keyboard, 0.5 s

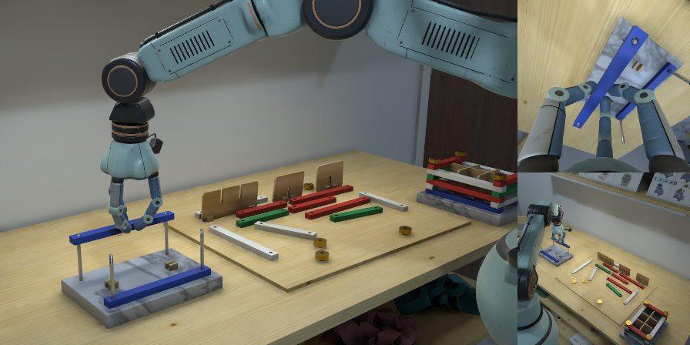R -216 406 1069, -5 100 3, 65 6 -76, 17, tips 0 -20 147, 11 9 145, -11 10 145. Base. Camera 514, 0 28 96, 100 -1 0

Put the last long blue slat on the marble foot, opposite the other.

> f5 x15
